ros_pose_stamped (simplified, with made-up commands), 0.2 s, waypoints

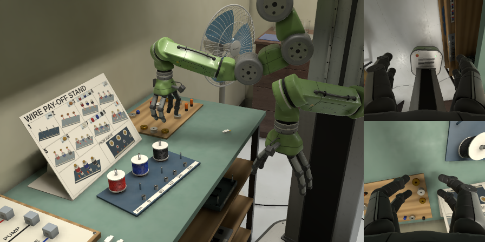R 276 -515 115, 1 0 -100, 99 11 1, 58, tips 19 -37 147, 18 37 147, -18 37 147, -18 -37 146. L 388 35 131, 0 0 -100, 0 -100 0, 126, tips 18 74 147, 18 -74 147, -18 -74 147, -18 74 147. Base. Camera 1205 430 748, -65 -61 -45, -67 74 -3
right_pose: {position: {x: 0.2756, y: -0.5153, z: 0.1154}, orientation: {x: 0.667, y: 0.745, z: 0.005, w: 0.003}}
right_gripper: {position: 0.0582}
right_thumb: {thumb_x: 0.0190, thumb_y: -0.0374, thumb_z: 0.1466}
right_index: {index_x: 0.0184, index_y: 0.0368, index_z: 0.1466}
right_middle: {middle_x: -0.0184, middle_y: 0.0368, middle_z: 0.1466}
right_ring: {ring_x: -0.0184, ring_y: -0.0368, ring_z: 0.1462}
left_pose: {position: {x: 0.3875, y: 0.0348, z: 0.1310}, orientation: {x: -1.000, y: 0.000, z: 0.001, w: 0.000}}
left_gripper: {position: 0.1261}
left_thumb: {thumb_x: 0.0184, thumb_y: 0.0740, thumb_z: 0.1466}
left_index: {index_x: 0.0184, index_y: -0.0741, index_z: 0.1465}
left_middle: {middle_x: -0.0184, middle_y: -0.0741, middle_z: 0.1465}
left_ring: {ring_x: -0.0184, ring_y: 0.0741, ring_z: 0.1465}
base: {forward: 0.0000, left: 0.0000, turn_left: 0.000}

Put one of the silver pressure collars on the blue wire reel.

right_pose: {position: {x: 0.2321, y: -0.5464, z: 0.1066}, orientation: {x: 0.665, y: 0.747, z: -0.001, w: 0.000}}
right_gripper: {position: 0.0590}
right_thumb: {thumb_x: 0.0190, thumb_y: -0.0376, thumb_z: 0.1466}
right_index: {index_x: 0.0184, index_y: 0.0380, index_z: 0.1466}
right_middle: {middle_x: -0.0184, middle_y: 0.0370, middle_z: 0.1466}
right_ring: {ring_x: -0.0184, ring_y: -0.0370, ring_z: 0.1462}
left_pose: {position: {x: 0.3876, y: 0.0347, z: 0.1308}, orientation: {x: -1.000, y: 0.000, z: 0.000, w: 0.000}}
base: {forward: -0.0003, left: -0.0001, turn_left: 0.000}
